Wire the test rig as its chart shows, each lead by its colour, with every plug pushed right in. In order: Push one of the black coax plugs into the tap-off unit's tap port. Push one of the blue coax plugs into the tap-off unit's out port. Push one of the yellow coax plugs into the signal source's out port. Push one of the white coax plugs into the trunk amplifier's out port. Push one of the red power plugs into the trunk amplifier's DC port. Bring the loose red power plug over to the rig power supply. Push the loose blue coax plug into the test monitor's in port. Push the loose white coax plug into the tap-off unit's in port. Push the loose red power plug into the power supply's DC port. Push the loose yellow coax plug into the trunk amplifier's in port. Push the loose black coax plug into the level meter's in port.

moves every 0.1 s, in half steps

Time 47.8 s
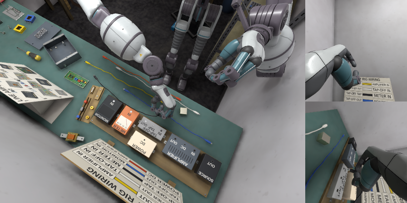C571 R514683288468576443579487440000t524540633i528565636m509556579e430607406 L540589290429552453504569572005t524460633i527423635m508446593e658664349

R487506486497474528500
R483514482496474529500
R482518479494474528500
R483518477496476525500
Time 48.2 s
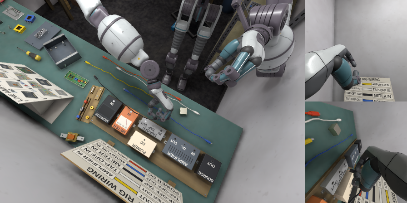C571 R511686283466566434590502456000t524540633i528565636m509556579e431600402 L540589290429552453504569572005t524460633i527423635m508446593e658664349

R484516480498480521500
R488510484498486517500
R493508492499490511500
R496502495
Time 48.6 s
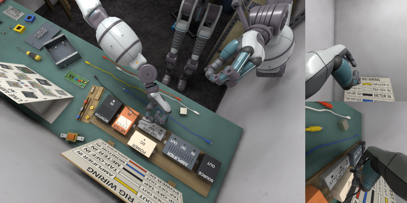C571 R509687280466561429593511465000t524540633i528565636m509556579e432596398 L540589289429552454504569572005t524460633i527423635m508446593e658664349

hold
hold
hold
R502512501504500502500
R503524499505500503500
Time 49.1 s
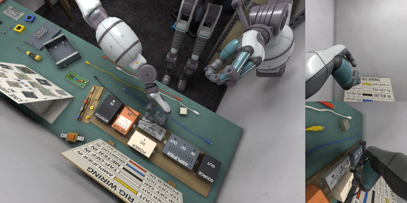C571 R509689281465562430593512465000t524540633i528565636m509556579e433595398 L540589290429552453504569572005t524460633i527423635m508446593e658664349

R504534497507500504500
R505538496507500504500
R504528493e517498477
R502518492e510498485
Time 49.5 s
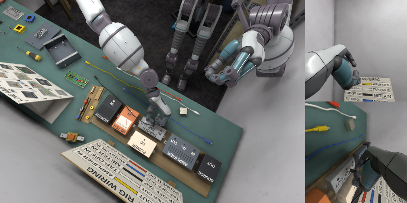C571 R509695279464564432593515465000t524540633i528565636m509556579e436596393 L540589289429552454504569572005t524460633i527423635m508446593e658664349

Re506498492
hold
hold
hold
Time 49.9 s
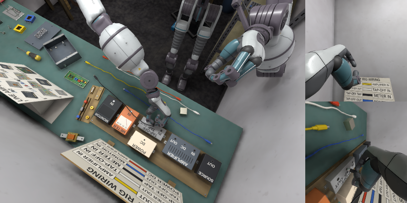C571 R509696279464564432593515465000t524540633i528565636m509556579e437596393 L540589290429552454504569572005t524460633i527423635m508446593e658664349

hold
hold
R501504498
R500510496
R499512493
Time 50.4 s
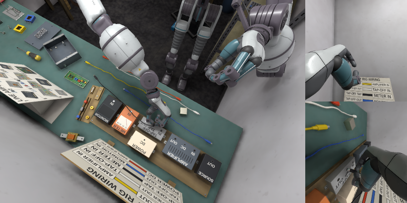C571 R510697279464564432593515465000t524540633i528565636m509556579e437596392 L540589290429552454504569572005t524460633i527423635m508446593e658664349

R499510488
R501508489
R503506490497500501500
R504504493496498500500
